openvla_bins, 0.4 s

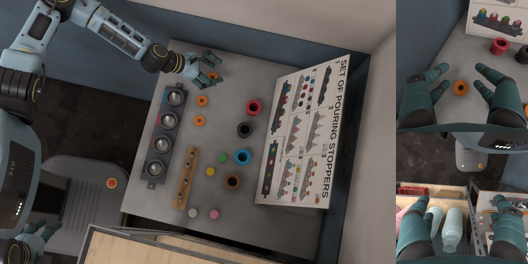R -344 269 912, 1 24 97, 16 -96 24, 112, tips 19 -66 131, 19 66 131, -19 66 131, -19 -66 131. L 55 -192 1325, 82 10 56, 5 97 -24, 45, tips 19 31 131, 19 -31 131, -19 -31 131, -19 31 131. Base. Camera 1295, -1 -24 -97

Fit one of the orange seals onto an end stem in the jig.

128 128 128 128 128 128 255 128 128 128 128 128 128 128 128 128 128 128 128 128 129 131 128 128 128 103 128 128 128 128 128 128 128 128 128 128 128 128 128 128 128
